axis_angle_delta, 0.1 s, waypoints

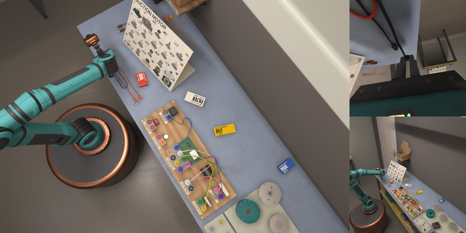R 478 98 56, 27 69 -67, -93 36 0, 11. Base. Camera 184 -614 1268, 19 14 -97, 57 -82 -1

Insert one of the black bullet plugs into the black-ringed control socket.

position: 0.6 -1.1 14.6; rotation: -0.76 0.19 0.63 24.4; gripper: 0.0
base: 0.1 0.1 0.0
